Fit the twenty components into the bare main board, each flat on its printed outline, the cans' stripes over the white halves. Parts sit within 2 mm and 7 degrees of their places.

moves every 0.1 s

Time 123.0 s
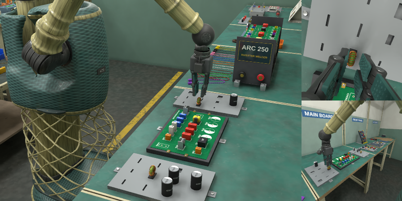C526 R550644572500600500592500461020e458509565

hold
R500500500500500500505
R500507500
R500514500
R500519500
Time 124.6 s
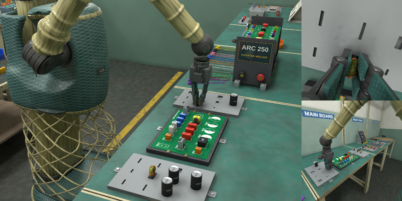C526 R550654572500600500592500461013e463513564

R500496500
R500490500
R500485498
R499484493
R498488481
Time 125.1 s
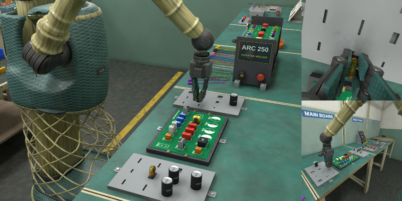C526 R550648570500600500592500461013e460511564

R497495466e491501477
R496499454e491504469
R495501447e491506468
R496501455e492505475
R497502469e495504484
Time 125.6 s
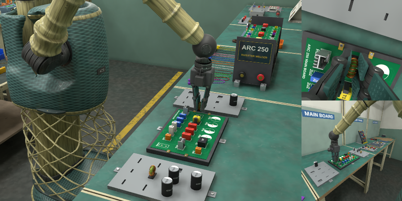C526 R548648546500600501592500461013e455513549

R499503484e499503493
R500506495e503503498
R500506500
hold
hold
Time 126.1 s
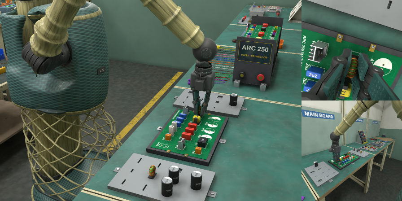C526 R547650544500600500592500461013e456514547

hold
hold
hold
hold
R501500501
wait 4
R500502501
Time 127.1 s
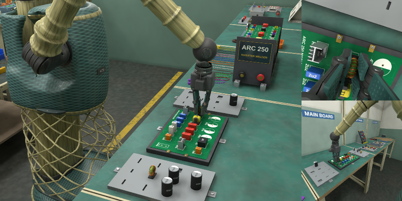C526 R548650544500600500592500461013e456514547

R500504501
R500505501
R500504500
R500505500
R500504500
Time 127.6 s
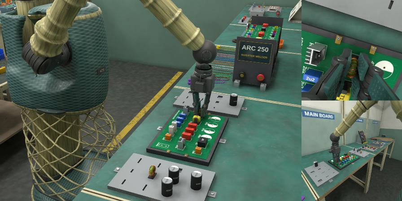C526 R548652544500600500592500461013e458515547

hold
hold
R500501501500500500512
hold
hold
hold
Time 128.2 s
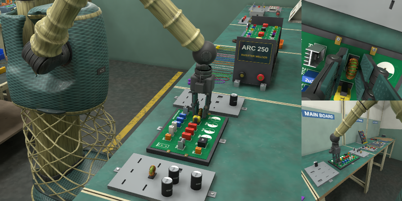C526 R548653544500600500592500461025e458515547

R500496500
R500489500
R499480499
R498473497e484490498
R494476489e482492492
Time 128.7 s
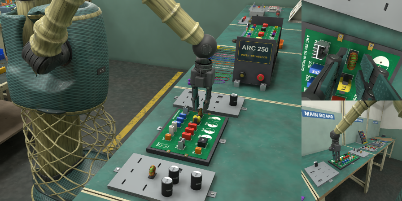C526 R547645544500600500592500461025e454512548

R487487475e481495485
R479496461e479498478
R473499450e475500472
R470500444e472502470
R470500443e471503470
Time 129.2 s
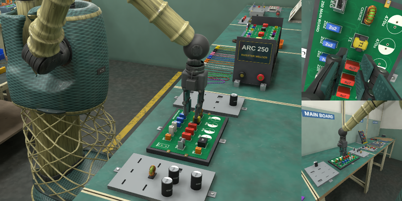C526 R536642522501600501592500461025e441511535

R470499443e472504471
R470499444e472505472
R470500443e472507473
R470500443e473508474
R470500443e473509475
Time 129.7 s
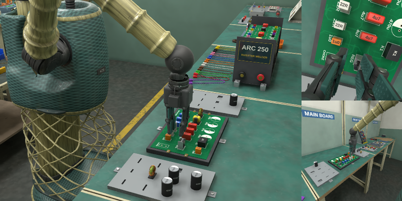C526 R520642491501600501592500461025e425515519

R470499444e474510476
R470499444e475511477
R471499444e476512478
R474500451e480512481
R481502463e486510486
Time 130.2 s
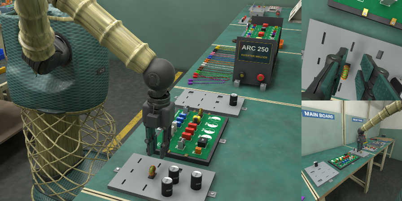C526 R504642461501600501592500461025e411522506

R488503477
R495505490
R499505498
hold
hold
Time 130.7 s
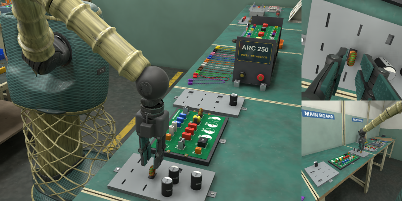C526 R501644454500600500592500461025e410524503

hold
R500507501
R500515501
R500520501
R500519501e505508494
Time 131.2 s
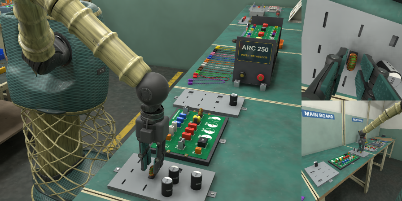C526 R500650454500600500592500461025e412525502

R500513501
R500508500
hold
R500501501
hold
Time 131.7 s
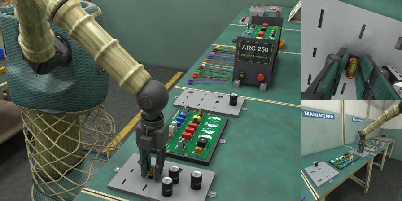C526 R500654454500600500592500461025e413527501

hold
R501499500500500500475
hold
hold
hold
R500498501
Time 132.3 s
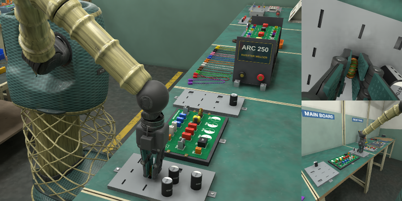C526 R501654454500600500592500461013e413527501

R500493501
R500487501500499500500
R501484506500493500500
R503486512500485500500
R506491521500473500500e487500496
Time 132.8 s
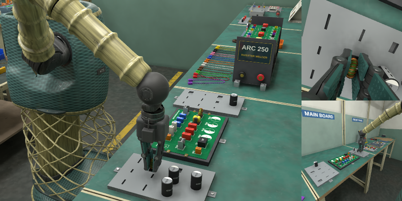C526 R501648457501600500596500472013e410525502

R508496530500462500500e486505492
R510500538500456500500e488506492
R512500544500454500500e491507492
R512499546500453500500e494507492
R511500545501453500500e496508491
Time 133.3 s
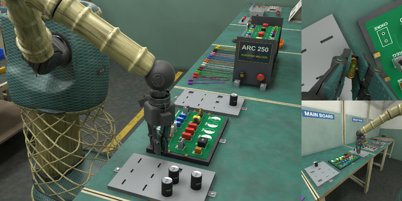C526 R506647477500600499587500550013e405528498

R510500539501456500500e497510490
R509500532501460500500e498511491
R506501522501471500500e499509493
R503503514500482500500e501507495
R502505507500492500500e502505496
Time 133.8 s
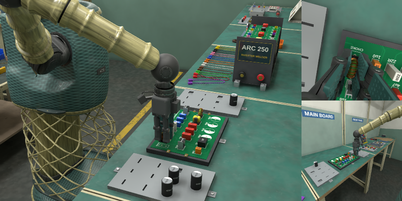C526 R510648492500600500541500591013e405532495

R501507502e502503498
R500504500e501501499
hold
hold
hold
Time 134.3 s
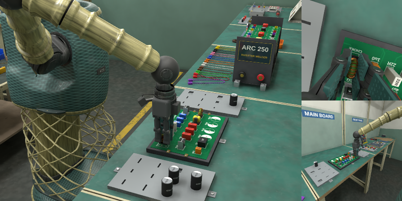C526 R510650493500600500539500592013e405533494

hold
R500501501
R500502501
R500504501
R500505500
R500505500
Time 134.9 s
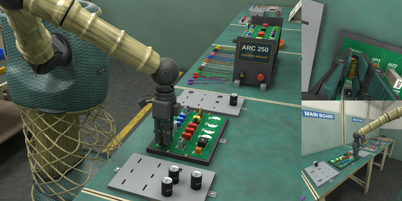C526 R510651493500600500539500592013e406533494

R500504501
R500502501
R500501500
hold
hold
R500501500500499500525
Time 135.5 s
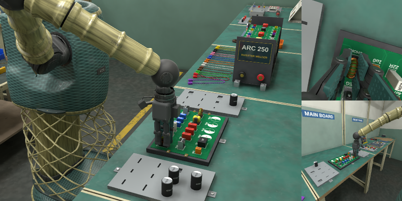C526 R510652493500600500539500592013e407534494

hold
R500501500500500500500
hold
R500495501
R500488501
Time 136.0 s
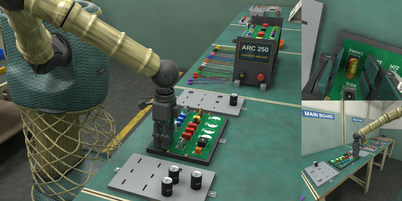C526 R510652493500600500539500592038e406534494

R500478499500499500500
R500467497500497500500e487494503
R501467488500490500500e484501497
R501478473500479500500e485513488
R500491458500468500500e487524480
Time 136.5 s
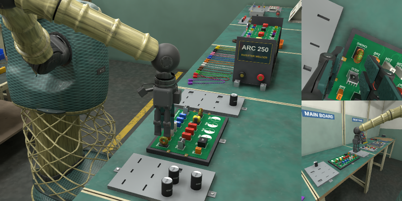C526 R510638487500600500523500597038e400534493

R500498449500461500500e489530477
R500500446500458500500e491536475
R500500447500458500500e492537476
R499500447499458500500e496532481
R500500448499459500500e500526486
